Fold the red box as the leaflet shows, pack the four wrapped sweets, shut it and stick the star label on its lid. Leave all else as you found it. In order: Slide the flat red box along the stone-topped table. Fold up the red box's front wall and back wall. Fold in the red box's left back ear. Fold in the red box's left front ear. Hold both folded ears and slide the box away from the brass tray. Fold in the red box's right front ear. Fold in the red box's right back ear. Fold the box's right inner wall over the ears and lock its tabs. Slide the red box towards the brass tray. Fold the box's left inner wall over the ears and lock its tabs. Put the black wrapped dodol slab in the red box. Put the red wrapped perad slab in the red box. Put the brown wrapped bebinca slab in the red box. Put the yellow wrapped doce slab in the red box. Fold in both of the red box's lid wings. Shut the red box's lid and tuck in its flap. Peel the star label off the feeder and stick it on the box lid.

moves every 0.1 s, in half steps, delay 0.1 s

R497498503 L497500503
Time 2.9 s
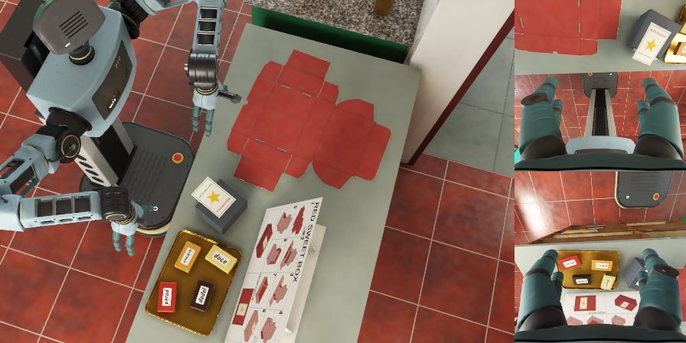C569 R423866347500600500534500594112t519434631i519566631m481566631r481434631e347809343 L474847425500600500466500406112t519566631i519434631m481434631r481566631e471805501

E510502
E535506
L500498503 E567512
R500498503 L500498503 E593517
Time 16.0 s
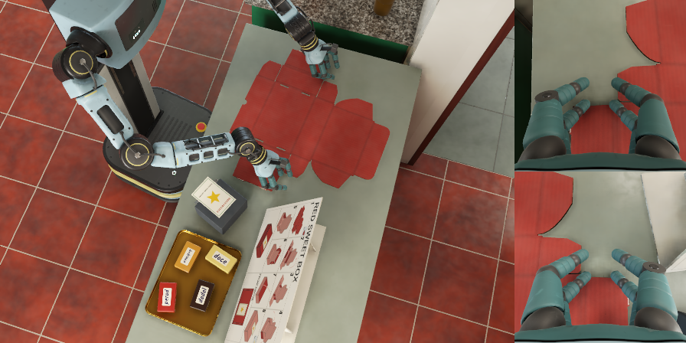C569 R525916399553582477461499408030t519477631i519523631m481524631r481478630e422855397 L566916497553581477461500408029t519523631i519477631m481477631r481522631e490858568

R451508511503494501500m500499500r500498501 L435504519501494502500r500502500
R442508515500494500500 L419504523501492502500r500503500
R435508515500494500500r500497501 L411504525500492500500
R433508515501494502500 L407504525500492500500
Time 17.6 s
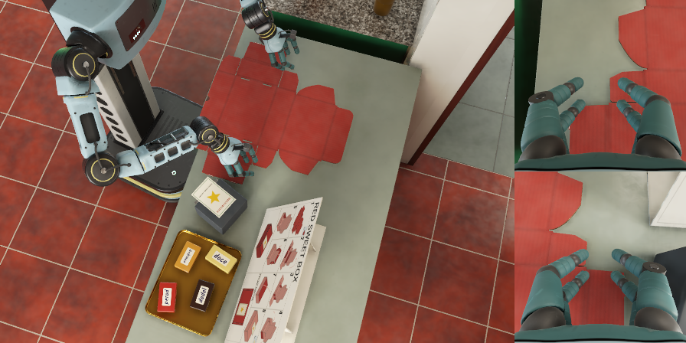C569 R497910409557580480477492403030t519477631i519523631m481524631r481475632e400853385 L532910504550585480470496405048t519532631i519468631m481468631r481534631e479854587

R419496606450454497500m500499500e484516510 L485488399477506549500t500501500
R416496609450452497500e489524517 L485490393476508551500i500499500
R415496611450452497500e493530522 L485492393474508552500
R415496611449454495500e499534528 L482492392474508552500
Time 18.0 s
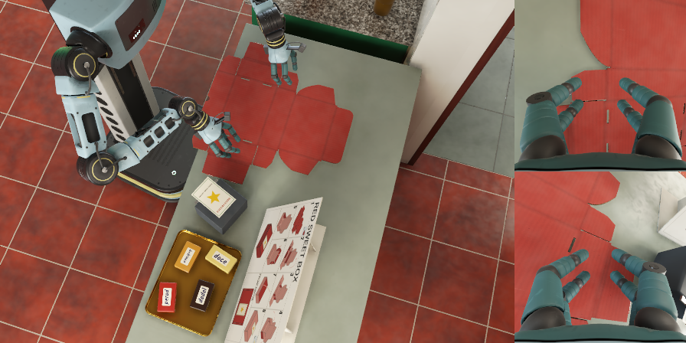C569 R484909426564572474503464407030t519477631i519523631m481523632r481476632e397855386 L530908486523592468471475408051t519534631i519467631m481466631r481534632e484859576

R415498611447454496500e503538533 L483492393474506552500
R415496611447452496500e510540539 L482494398475506549500
R414498610448452497500e512542545 L487496424481504536500
R415500607447452496500e515542548 L491496457
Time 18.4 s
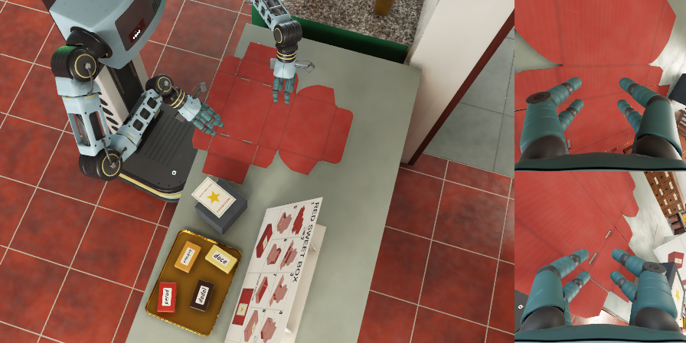C569 R470909445573562472525437426030t519477631i519523631m481523632r481476631e397861392 L527907468494589454478454414051t519534631i519466631m481466631r481534632e488862560

R418516597446450496500e514538546 L496498484
R423534583441446496500e515530541 L497498497498500501500
R436562557437444495500e513520529
R450580533439444496500e511510519 L498500501
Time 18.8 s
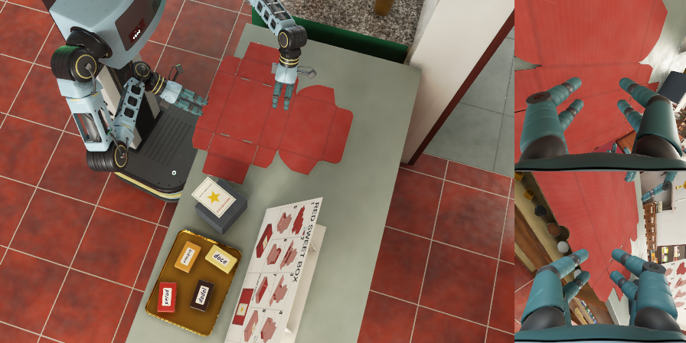C569 R456912461583551477541417461030t519477631i519523631m481523632r481476631e399868399 L526907464489587451480450416051t519534631i519466631m481466631r481534632e489862555

R469566513456460497500
R483538506477478500500
hold
hold
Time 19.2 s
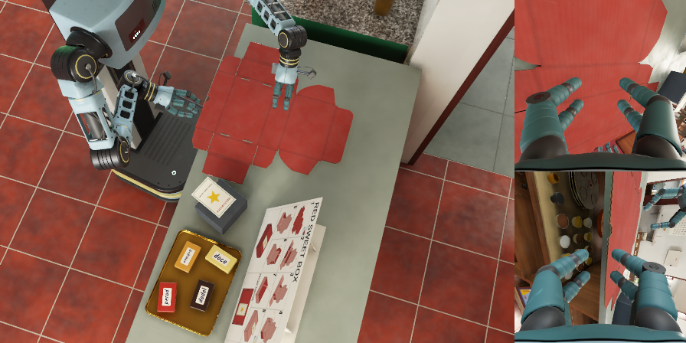C569 R452922464588545484544411492030t519477631i519523631m481523632r481476631e400870402 L526907464489587451480450416051t519534631i519466631m481466631r481534632e489862555

hold
R499498498
R508498497
R521498494
R534498494
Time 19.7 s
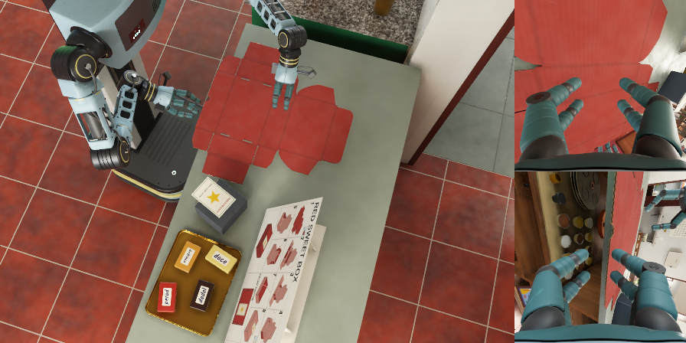C569 R452922464588545484545411492030t519477631i519523631m481523632r481476631e401869402 L526907464489587451480450416051t519534631i519466631m481466631r481534632e489862555

R542498491
R538498493t500505500i500494500m500494500r500506500 L500508500
R530498494 L501526502500502500500
R518498496t500505500i500494500m500494500r500506500 L501538504
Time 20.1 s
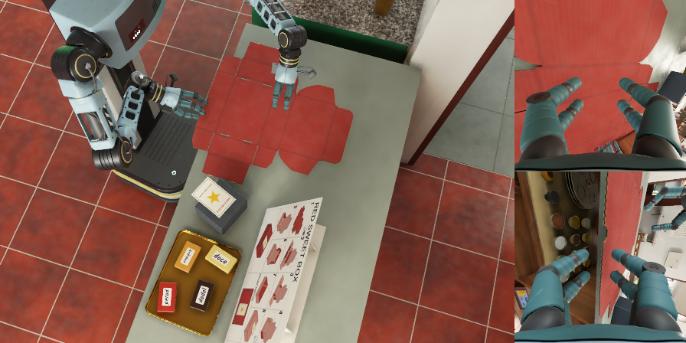C569 R457922463588545484545411492030t519477631i519523631m481523632r481476631e403869402 L526907464489587451480450416051t519534631i519466631m481466631r481534632e489862555

Rt500505500i500494500m500494500r500506500 L501536502
Rt500505500i500494500m500494500r500506500 L501528502
Rt500505500i500494500m500494500r500506500 L498520501
Rt500505500i500494500m500494500r500506500 L498514501
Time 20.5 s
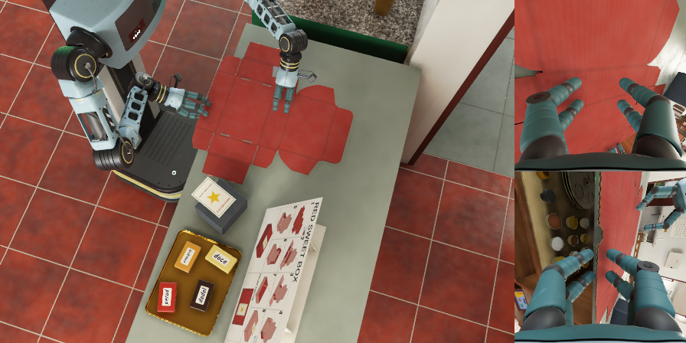C569 R461921462588545484545411492017t519483631i519516631m481516632r481484632e403868401 L527913465488587451480450416051t519534631i519466631m481466631r481534632e488863554

Rt500505500i500494500m500494500r500506500 L498508501
Rt500505500i500494500m500494500r500506500
Rt500505500i500494500m500494500r500506500 Li500498500
R502492499503502508500t500502500i500498499m500497499r500502499e508494493 L497506499i500497501m500497501
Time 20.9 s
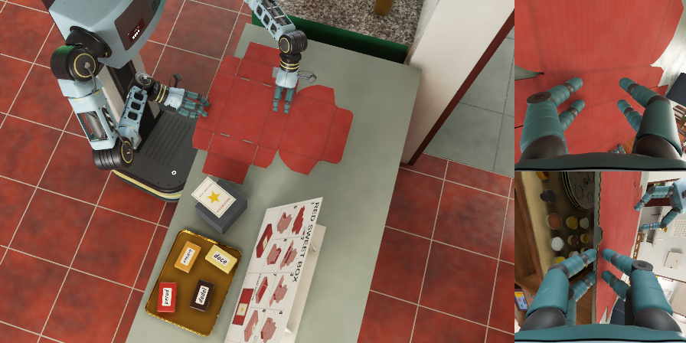C569 R461921462588545484545411492004t519489631i519510632m481510632r481490632e403868401 L527914465489587452480450416049t519534631i519468631m481468631r481534632e488864553

R504474499506502521500t500508496i500486493m500486493r500514493e512482481 Lm500496501
R508456497510500535500t500515491i500476485m500475485r500525485e513472470 Li500496501
R508446497513500542500t500521488i500469480m500469479r500532479e513468466 Li500495501m500495501
R508444497512500545500i500471481e516468469
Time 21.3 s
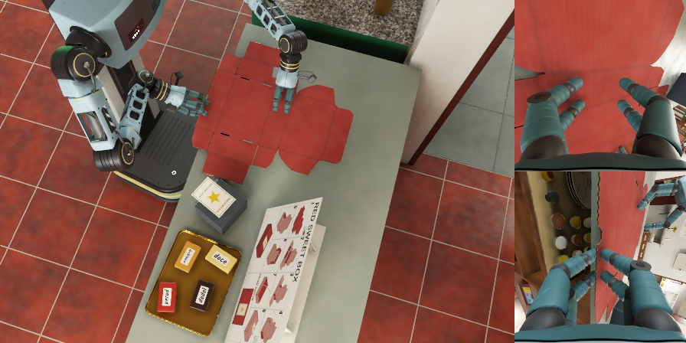C569 R461918462583554485553416490000t519492631i519507631m481507631r481492632e405866399 L527914465489587452480451415049t519534631i519468631m481468631r481534632e488864553

R509442497512500545500i500472482m500472481r500531479e523468475 Li500494501m500494501
R513440495512498547500m500472482
R517436494512500547500 Li500493501m500493501
R525426493513500542500 Li500493500
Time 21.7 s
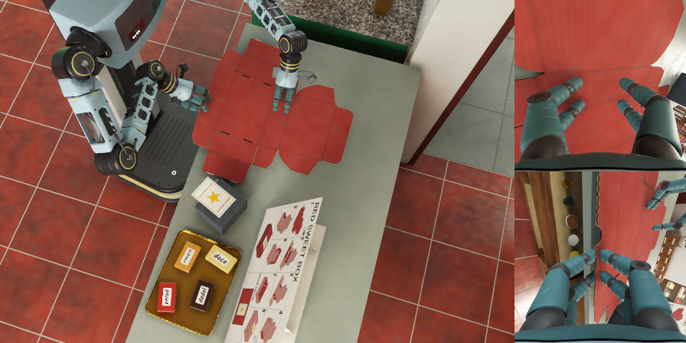C569 R463910462568572489571431485000t519492631i519506630m481506630r481492632e408860394 L527914465489587452480451415049t519534631i519468631m481468631r481534632e488864553

R535414490513500536500 Lm500492501
R548404485512502528500e547456489 Li500492500
R559400481511502519500e548454491 Lm500492501
R571404479509504514500e549454495 Lm500492501
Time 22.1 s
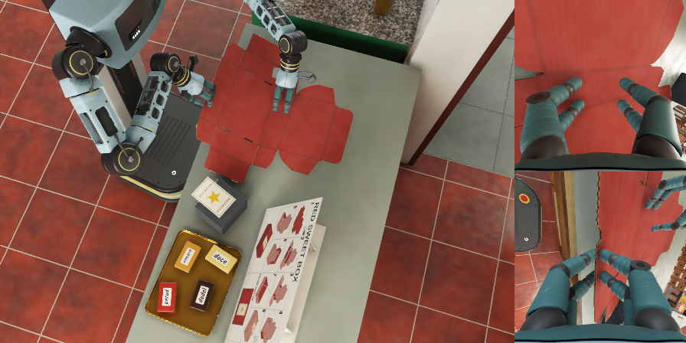C569 R467898460550587495584450480000t519492631i519506630m481505630r481492632e414854392 L527914465489587452480451415050t519534631i519467631m481468631r481534632e488864553

R580412475507506508500i500474483 Lm500492501
R588422473506506504500 Li500492501m500491501
R594434471504506501500
R592446471504506499500
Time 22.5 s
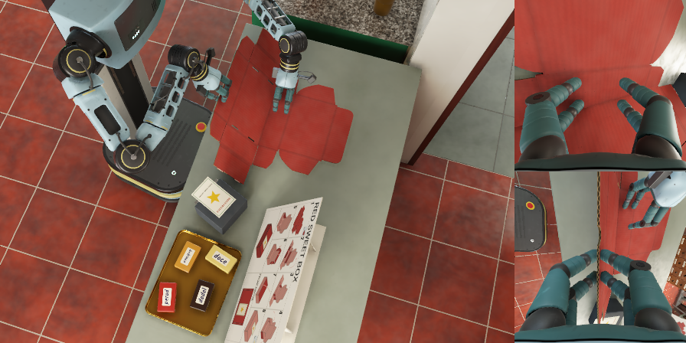C569 R481880456542591499588459475000t519493630i519506630m481506631r481493631e422847391 L527914465489587452479451415051t519534631i519466631m481467631r481534632e488864553

R586460473502506499500 Lm500491501
R567474480502506499500t500517490i500472482m500471481
R540486488 Lm500491501
R498502501499500498500
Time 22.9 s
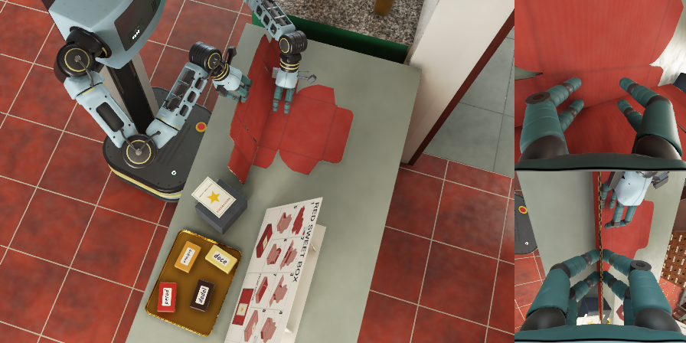C569 R496872451542591499587460471000t519494629i519507631m481507631r481494630e428843393 L527914465489587452479451416051t519534631i519466631m481467631r481534632e488864553

R454518514497496499500
R420534525497494499500e469518486 Lm500490501
R403550531496494499500t500515492i500470480m500469479r500528482e463524486
R401562531496494499500 L498494511494498500500
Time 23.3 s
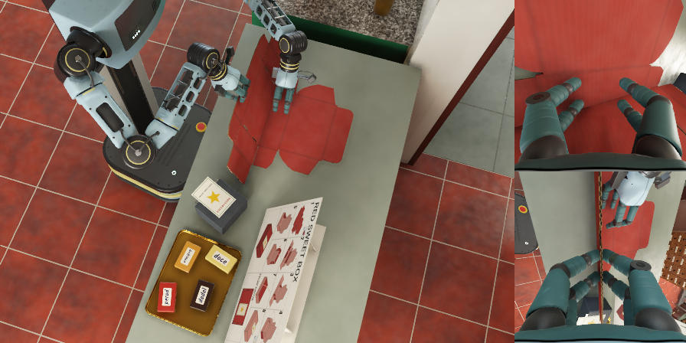C569 R491874453543590499587459473000t519494629i519507631m481507631r481494630e426844392 L527914465489587452480451416051t519534631i519466631m481467631r481534632e488864553

R407572531496494499500 L495466527482496498500
R415580529495494498500 L497444550471492496500e479496588
R422586526492496494500t500518490i500472482m500471480r500530480 L504432571466490493500i500501500m500497500
R430588523492496490500 L515438588464490494500i500505499m500505499
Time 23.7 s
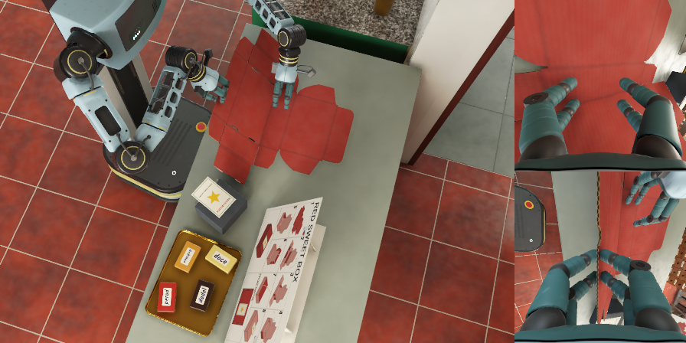C569 R476885457544590498587456477000t519492630i519506630m481506631r481493631e419849391 L526910468491583445481444419057t519534631i519460632m481459632r481534632e486864560

R441588519491498486500i500474483m500472482r500531479 L525448599464492494500i500506499m500507499
R452582515491498482500e467532508 L533454605464492494500m500507499
R462572512489498474500e470530511 L538458605464492494500
R469564509489500468500e471528513 L543470595464492494500
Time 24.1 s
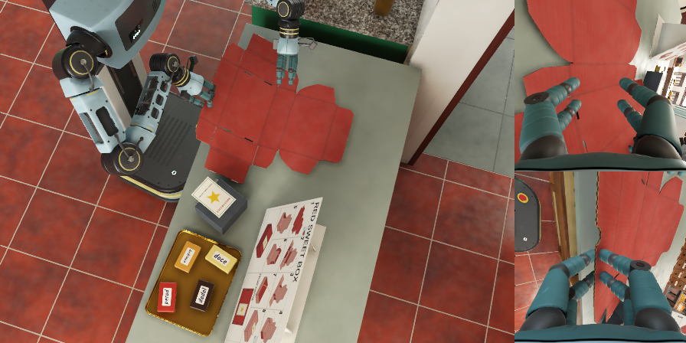C569 R466900461552585494583448481000t519491630i519505630m481505630r481492632e412856392 L530900483497570429483429431053t519534631i519465631m481464631r481534632e480861579

R475558507488500462500i500475485m500474483e469530515 L546486575464490494500
R481556505490500459500e473530518 L553508547464490494500
R484556504489500457500e476532521 L560530519466490493500
R486552503490500459500e482530526 L564548496466490493500
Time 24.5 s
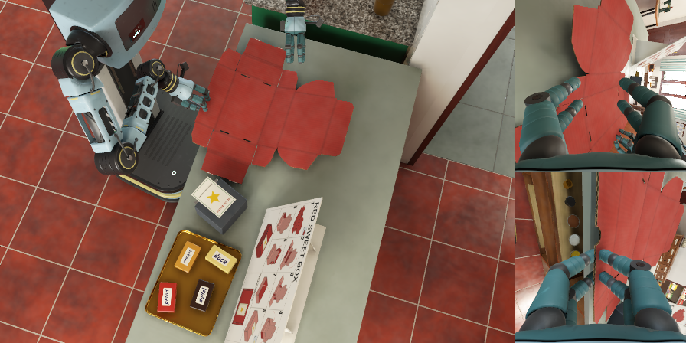C569 R462910462569571488570430485000t519491630i519505629m481505630r481492632e407861395 L538897497503553416483417447052t519534631i519465631m481465631r481534632e473860586

R488548502488500462500 L567560480466490493500
R490540501491500469500 L553554477473490495500
R494532500493500475500 L532534482483494495500
R494522500496498484500t500520489m500474484r500532477
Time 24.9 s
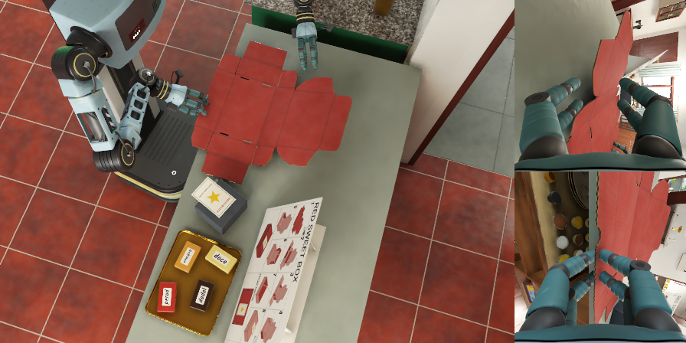C569 R461918462584553484552415490000t519491630i519505630m481505630r481492632e404866399 L550905495509535407483408464052t519534631i519465631m481466631r481534632e475868572

hold
R496506501499500498500
hold
hold
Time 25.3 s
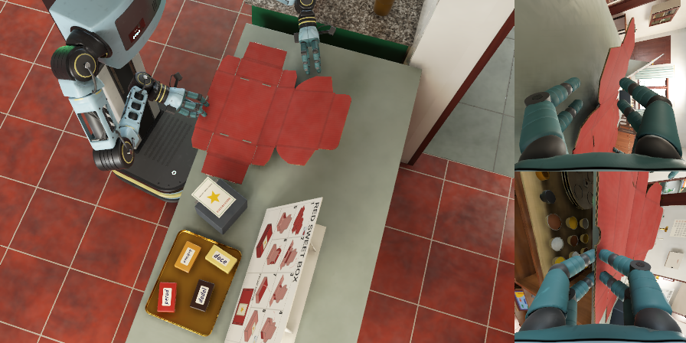C569 R461921462588545484545411492000t519491630i519505630m481505630r481492632e404868401 L551907494511532406482408466052t519534631i519465631m481466631r481534632e475869569

hold
L493498475501500502500
L490496448
L487496428501498502500
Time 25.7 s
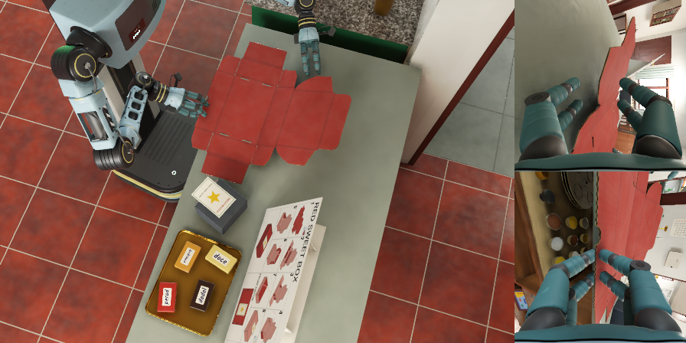C569 R461921463588545483544411492000t519491630i519505630m481505630r481492632e404868401 L551907492511533406483408466052t519534631i519465631m481466631r481534632e475869569

Ri500476486m500474484r500533477 L485496423
L485496423
L484494427
L484486450497504492500
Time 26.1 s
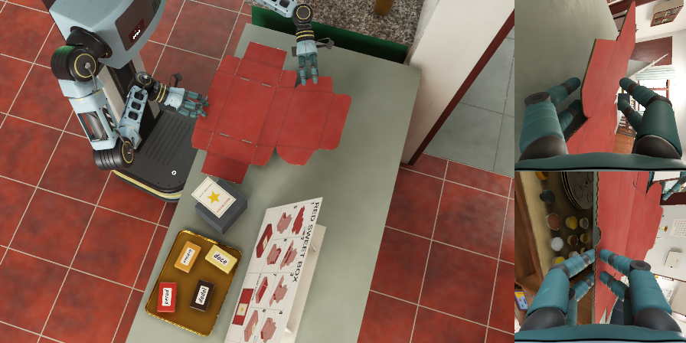C569 R461921463588545484544411492000t519491630i519505630m481505630r481492632e404868401 L549907479511533406484408465052t519534631i519465631m481466631r481534632e476871564

L483480476494510483500
L482474496491512476500
L480472503490514472500
L479472506492514471500
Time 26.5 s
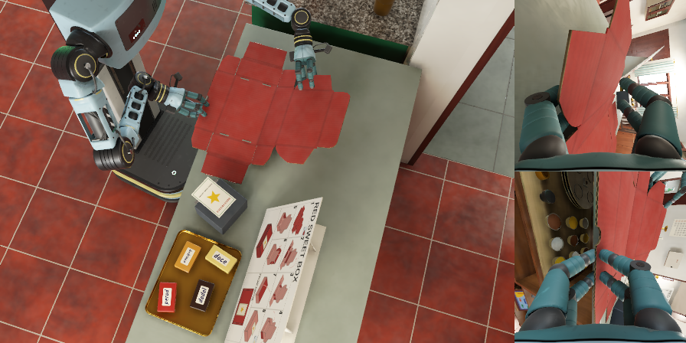C569 R461921463588545484545411492000t519491630i519505630m481505630r481492632e404868401 L546904475510529405473409469052t519534631i519465631m481465631r481534632e475872562

L477474506492514471500
L477476506492514471500
Rm500475484r500533475 L475476507492514471500m500501500
L475478507492514473500
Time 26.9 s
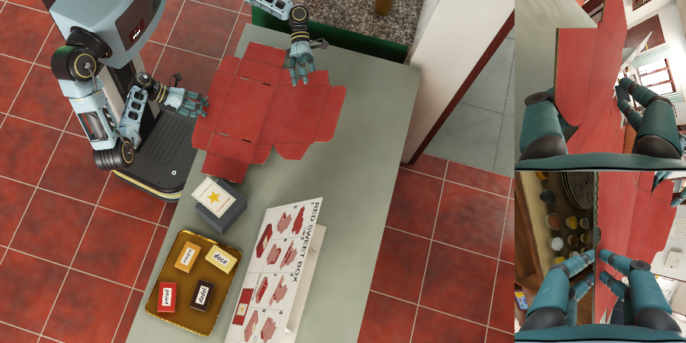C569 R461921463588545484545411492000t519491630i519505630m481505630r481492632e404868401 L543899476506523403455414477052t519534631i519465631m481465631r481534632e473873563

L473478508494516472500
L473480508495516474500
L471482508495516474500
L471484508495514474500
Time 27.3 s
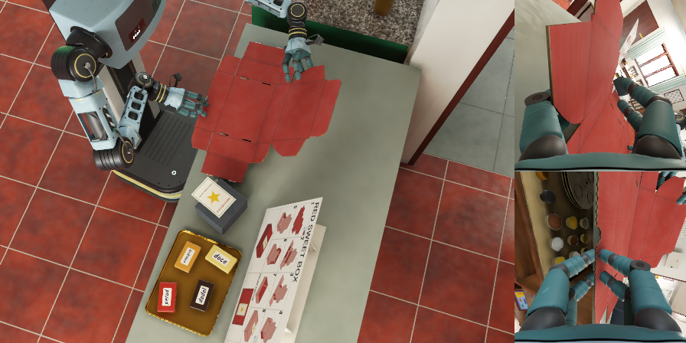C569 R461921463588545484545411492000t519491630i519505630m481505630r481492631e404868401 L539896477502520402442420483052t519534631i519465631m481465631r481534632e471873565

L469486509495514474500
L469486509496516476500i500501501
L469488509496516476500m500502501
Rt500521488i500477487m500475485 L469490509496516476500
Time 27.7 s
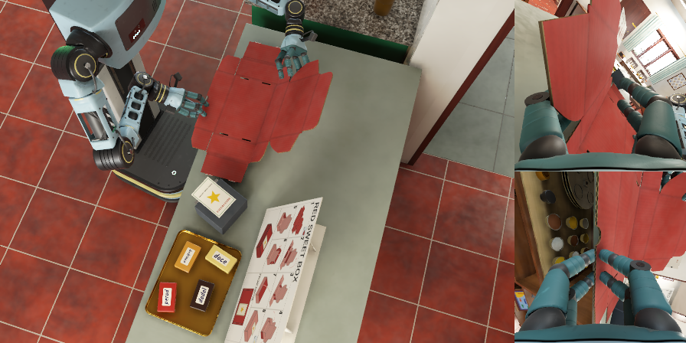C569 R461921463588545484545411492000t519491630i519505630m481505630r481492631e403868401 L534893479495517402428431492052t519534631i519465631m481465631r481534632e469874567

L467492510496514476500i500501500m500503500
L467492510496514476500
L467494510498514475500
L469496509498514477500
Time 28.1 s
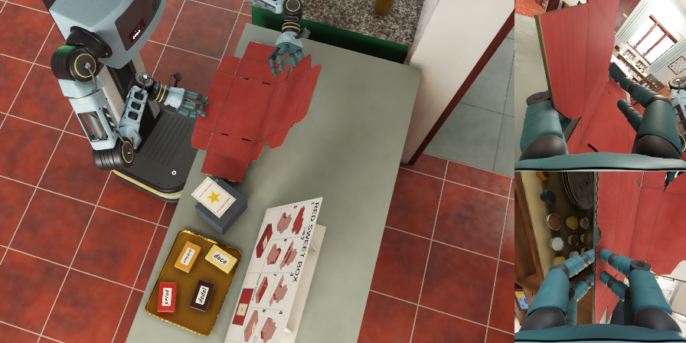C569 R461921463588546484545411492000t519491630i519505630m481505630r481492631e403868401 L529892480490515402420441498051t519534631i519466631m481465632r481534632e467874568

L469498507498514477500m500504500
L469498507500514477500m500505500
L467500510500514477500m500505499
L467500510500514477500
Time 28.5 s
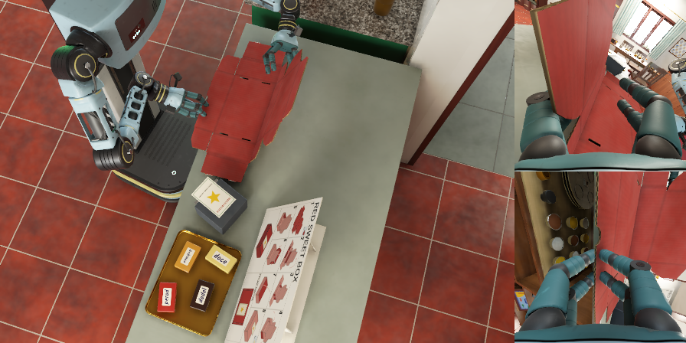C569 R460921463588546484545411492000t519491630i519505630m481505630r481492631e403868401 L524892482484517403411454506051t519534631i519466631m481464632r481534632e465874570

L469502509500514477500m500506499
Rm500476486r500534474 L469504509500514477500m500506499
R502500499 L469506509500514477500
L462510514498514471500m500507499
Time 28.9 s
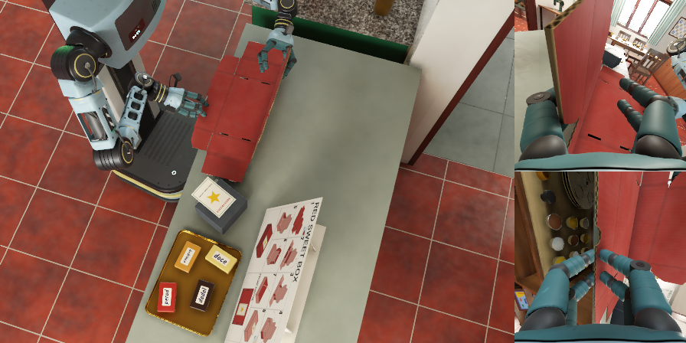C569 R460921463588546484545411492000t519491630i519505630m481505630r481492631e403868401 L519892483480519404407466513051t519534631i519466631m481464631r481534632e463874572

L457514516495516468500
L453518517493518464500
L451522518495518462500
L453524517497518461500
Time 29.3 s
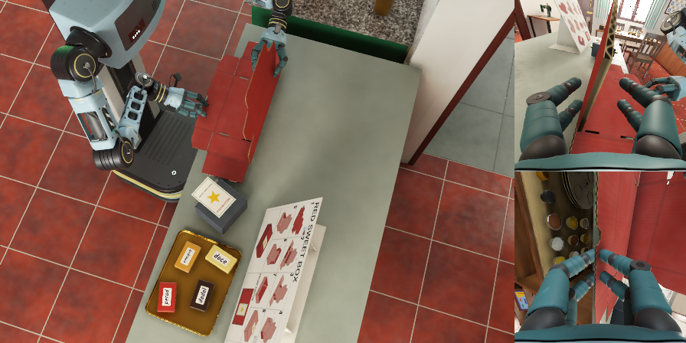C569 R460921462588546484545411492000t519492630i519505630m481505630r481492631e403868401 L512895486475522406404487523051t519534631i519466631m481466631r481534632e460874575

L454524519497518461500
Ri500478488 L456526518499518462500
L457530517499516462500
L460534514501514461500m500506500
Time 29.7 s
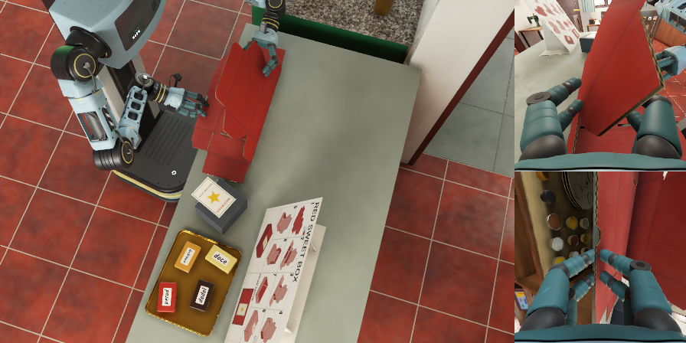C569 R461921462588546484545411492000t519492630i519505630m481505630r481492631e404868401 L504900489471527408406510533051t519534631i519466631m481466631r481534632e455874577

L462536514501514461500
L466538512503512461500e478492521
L471538513504510463500
L477530508503508473500m500507499
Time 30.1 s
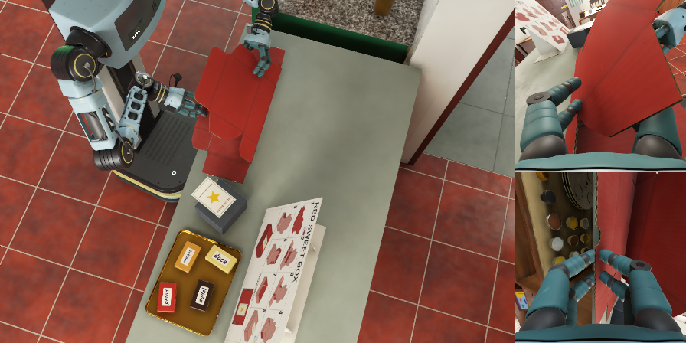C569 R461921462588546484545411492000t519492630i519505630m481505630r481492631e404868401 L499905491471533410412529539051t519534631i519466631m481465631r481534632e451873580

L485520505m500510499
Rr500534473 Lm500514499
L497506499502500506500m500517499
L507492495502496518500m500519499
